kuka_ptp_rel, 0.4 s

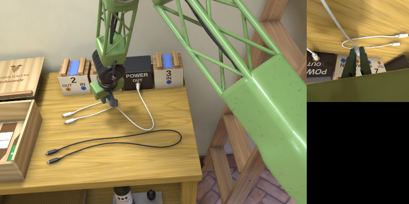R joints 2 51 105 108 -2 -104, 947 -42 900, 39 -5 -92, 12 99 -1, 11. Torso joints 750. Base. Camera 141 390 1697, 57 -47 -68, -67 -74 -5

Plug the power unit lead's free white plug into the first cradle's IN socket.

PTP_REL {A1 0.27, A2 1.82, A3 -3.94, A4 7.06, A5 -8.92, A6 12.52}
GRIP(0.0)
